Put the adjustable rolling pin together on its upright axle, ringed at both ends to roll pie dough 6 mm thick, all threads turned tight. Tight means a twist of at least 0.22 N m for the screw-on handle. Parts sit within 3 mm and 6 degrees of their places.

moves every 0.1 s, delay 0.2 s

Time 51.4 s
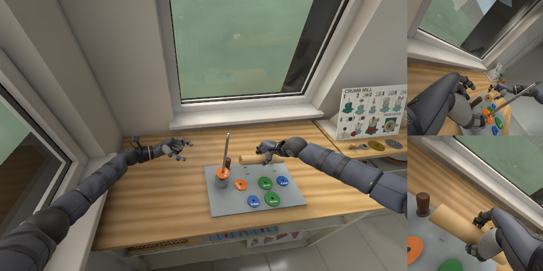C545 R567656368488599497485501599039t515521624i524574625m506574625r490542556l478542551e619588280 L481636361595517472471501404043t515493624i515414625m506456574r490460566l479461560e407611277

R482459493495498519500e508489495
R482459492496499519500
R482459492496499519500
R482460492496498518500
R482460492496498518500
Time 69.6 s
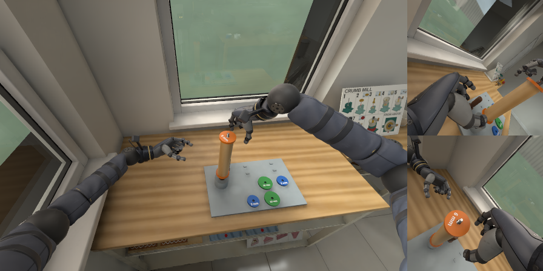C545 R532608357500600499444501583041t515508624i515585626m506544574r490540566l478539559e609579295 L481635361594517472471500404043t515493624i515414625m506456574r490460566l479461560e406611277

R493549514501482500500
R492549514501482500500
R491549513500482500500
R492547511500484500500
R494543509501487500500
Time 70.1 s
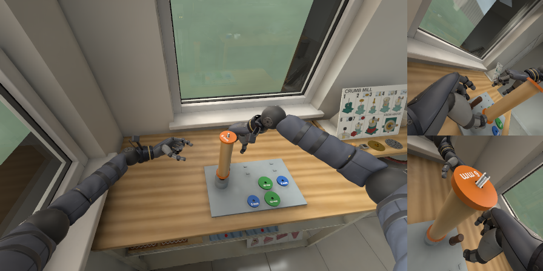C545 R531635365500600500419500559041t515509624i515585626m506544574r490540566l478539559e606588294 L481636361594517472471501404043t515493624i515414625m506456574r490460566l479461560e406611277

R496534506501492500500
R499522502
R500511500
hold
hold
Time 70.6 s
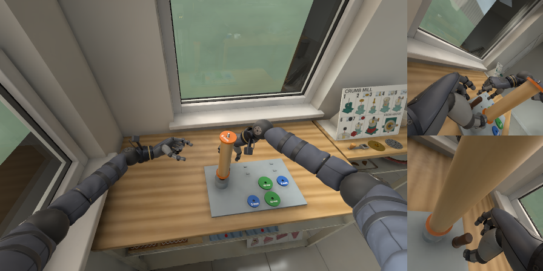C545 R528653368500600500411500545041t515509624i515585626m506544574r490540566l478539559e597596296 L481636361595517472471500404043t515493624i515414625m506456574r490460566l479461560e407611277

hold
hold
R501507500t500504500i500496500
R501515500500499500500
R500519500t500504500i500496500
R500518500t500503500i500496500
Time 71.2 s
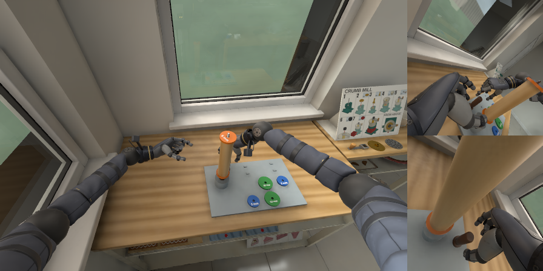C545 R528656368500600500411500545038t515510624i515583626m506544574r490540566l478539559e596597296 L481635361595517472471501404043t515493624i515414625m506456574r490460566l479461560e407611278

R500514500t500499500i500499500
R500509500t501510499i501489499m500500499r500500499l501500499
R500505500t500502500i500499500m500500501r500500501l501500500
Rt501510499i501490499m500500499r500500499
Rt499497500i499504500m500500501r500500501
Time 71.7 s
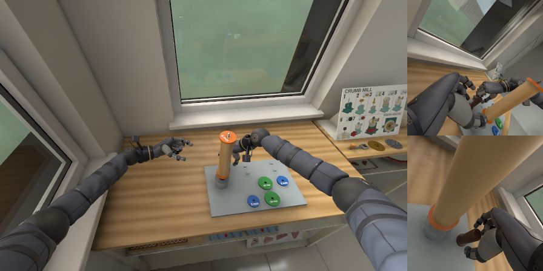C545 R528663369500600500411500545027t515517624i516575625m506544573r490540565l479539559e593600295 L481635361594517472471501404043t515493624i515414625m506456574r490460566l479461560e407611277

hold
Rt499502500i499497500
Rt500512500i500488500
hold
Rt500511500i500495500
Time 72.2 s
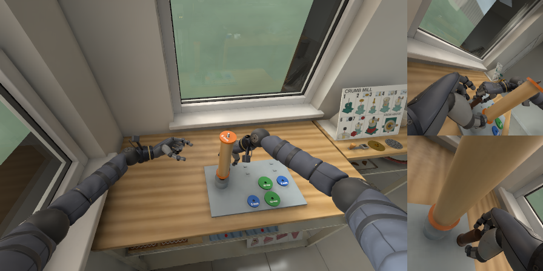C545 R528663369500600500411500545025t515519624i515573625m506544574r490540566l479539559e593600295 L481636361595517472471501404043t515493624i515414625m506456574r490460566l479461560e407611277

Rt500498500
Rt500504499i501491498m500500499r500500499l500500499
Rt501512496i502483495m500500497r500500497l500500497
Rt502519494i503481493
Ri503483494m500500497r500500497
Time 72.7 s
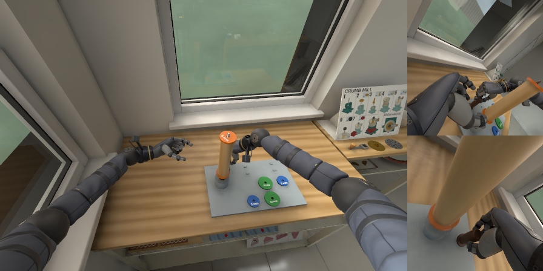C545 R528663369500600500411500545013t515526624i515565625m506544574r490540566l479539559e593600295 L481636361595517472471501404043t515493624i515414625m506456574r490460566l479461560e407611277

Rt502520494i503482494m500500497r500500497l501501498
Rm500500497r500500497l501501498
Rm500500497r500500497l500500498
Ri503481494m500500497r500500497l500500498
R500499500e503496500
R500494500m500500497r500501498l500501498
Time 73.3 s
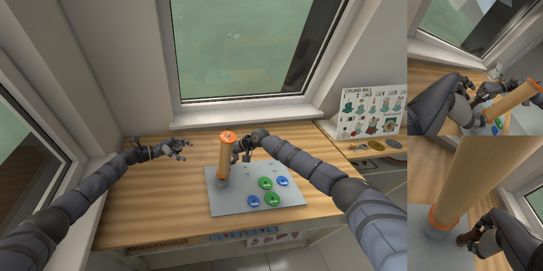C545 R528663369500600500411500545012t515527624i515564625m507544568r490540560l479540555e593600295 L481636361595517472471501404043t515493624i515414625m506456574r490460566l479461560e407611277

R500488500
R500477499500499500500m500500497r499501498l500501498
R502467499500497500500
R506457497500491500500
R509450494500485501500m500501499r500502499
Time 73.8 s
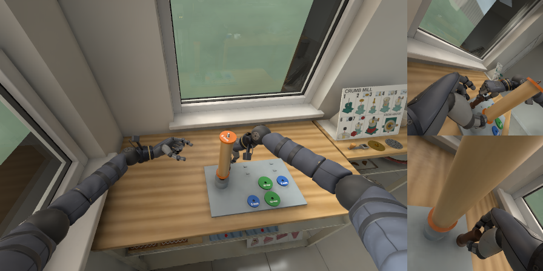C545 R528658368500600500410500544012t515527624i515564625m507544564r490541557l478541552e595597296 L481635361595517472471500404043t515493624i515414625m506456574r490460566l479461560e406611277

R512447492500482501500
R512446492500481500500
R512446493499481500500e505474509
R512447493499481500500
R512447492499481500500
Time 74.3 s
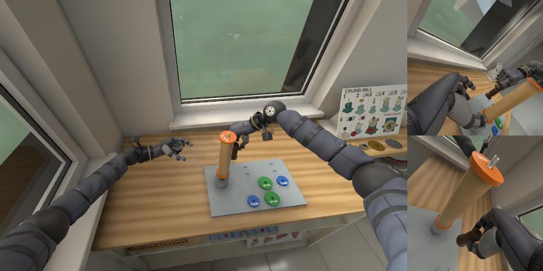C545 R533631365500600501402499519012t515527624i515564625m507545562r490542556l478542551e601587298 L481635361594517472471501404043t515493624i515414625m506456574r490460566l479461560e406611277

R511447492499480500500
R509448492500480500500
R504450491500481500500
R495454489499481500500
R485458487499481499500e482477515
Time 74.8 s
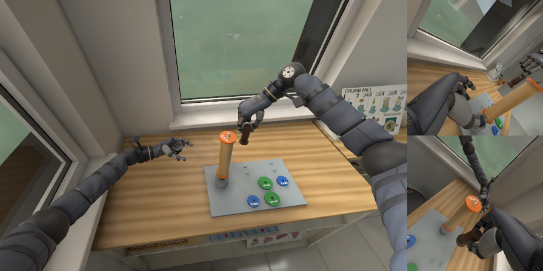C545 R539603361499600501401499483012t515527624i515564625m507545562r490542556l478542551e601574303 L481636361594517472471501404043t515493624i515414625m506456574r490460566l479461560e406611277

R475462485500481499500e478478516
R467466484500481500500e475479515
R464471484499482500500e474475514
R466477485499484500500e477475511
R478493489500490500500e488485506
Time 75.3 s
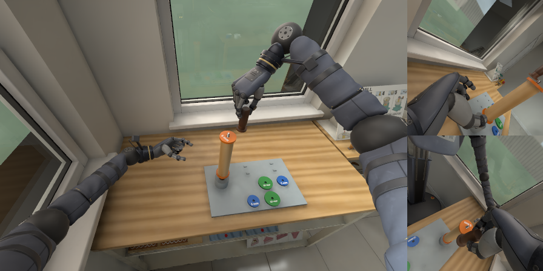C545 R530580354500600500414500449012t515527624i515564625m507545562r490542556l478542551e591562311 L481635361595517472471500404043t515493624i515414625m506456574r490460566l479461560e406611277

R491508495500496500500e498497501
R500509499
hold
hold
R499500500
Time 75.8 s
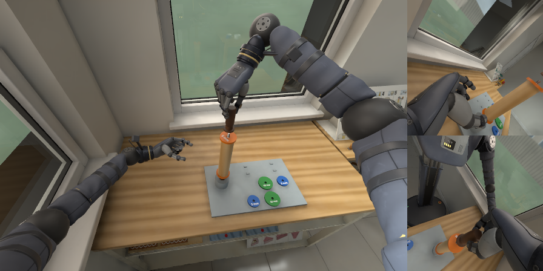C545 R520577349500600500424500435012t515527624i515564625m507545562r490542556l478542551e585556314 L481636361595517472471501404043t515493624i515414625m506456574r490460566l479461560e407611278

hold
hold
R501504500 L509507498500500502500t500491500i500508500
R501508499 L518516494501500503500t500496500i500504500
R501509499 L527524491501500504500t501483499i501517499m500500498r500499498l500500498e511507500
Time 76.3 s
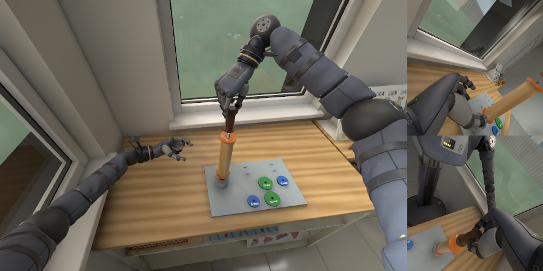C545 R520577349500600500423500436012t515527624i515564625m507545562r490542556l478542551e585556314 L482636361595517472471501404043t515493624i515414625m506456574r490460566l479461560e407611277

R501508500 L533529489502500506500t500497500i500505500m500500501r500500501l499500500
R500508500 L536532489502500506500t500497500i500503500m500500501r500500501l500500501
R500507499 L537533488502500506500t500498500i500504500r500500501l500500501
R500506500 L536530488502500506500t501483497i502519496m500500498r500499498l501500498
R500506500 L534525489502500505500t500497500i500503500m500501500r499500500l501500500
